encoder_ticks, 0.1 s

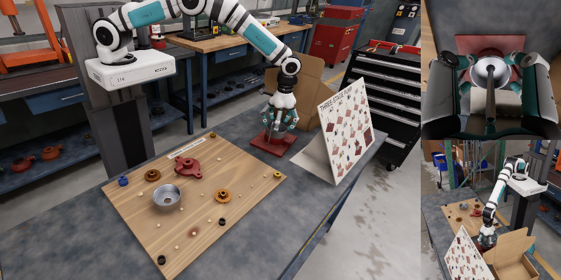R joints -36 63 61 0 55 -9, 622 405 102, 0 1 -100, 71 70 0, 86, tips 0 -51 146, 48 -16 147, 30 41 147, -30 42 147, -49 -16 146. Torso joints 786. Base. Camera 1030 -377 609, -59 56 -59, 68 73 1
1643,2762,2746,2052,2679,1944,86,0,-51,146,48,-16,147,30,41,147,-30,42,147,-49,-16,146,786,0,0,2048

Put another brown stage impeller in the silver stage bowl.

1643,2717,2757,2051,2715,1944,66,0,-40,146,37,-12,147,23,32,147,-23,33,147,-38,-12,146,786,0,0,2048
